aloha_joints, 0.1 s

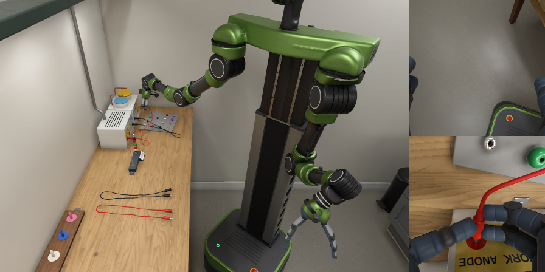R joints 97 42 51 -10 -55 -138, 21 -919 48, 25 -12 -96, 63 77 7, 2, tips 0 -8 125, 12 11 130, -12 10 130. L joints 44 -17 144 45 -113 70, 360 360 153, 47 25 -85, 22 -96 -16, 126, tips 0 75 145, 12 -74 147, -12 -74 147. Torso joints 665. Base. Camera 1005 406 961, -64 -51 -58, -64 77 3
[0.761, -0.302, 2.515, 0.793, -1.977, 1.216, 1.00, 0.000, 0.075, 0.145, 0.012, -0.074, 0.147, -0.012, -0.074, 0.147, 1.685, 0.726, 0.884, -0.179, -0.958, -2.404, 0.01, 0.000, -0.008, 0.125, 0.012, 0.011, 0.130, -0.012, 0.010, 0.130, 0.665, 0.000, 0.000, 0.000]

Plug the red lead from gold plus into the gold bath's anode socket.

[0.758, -0.302, 2.516, 0.792, -1.976, 1.217, 1.00, 0.000, 0.075, 0.145, 0.012, -0.074, 0.147, -0.012, -0.074, 0.147, 1.684, 0.730, 0.876, -0.180, -0.954, -2.401, 0.00, 0.000, 0.011, 0.110, 0.012, -0.008, 0.117, -0.012, -0.009, 0.117, 0.665, 0.000, 0.000, 0.000]
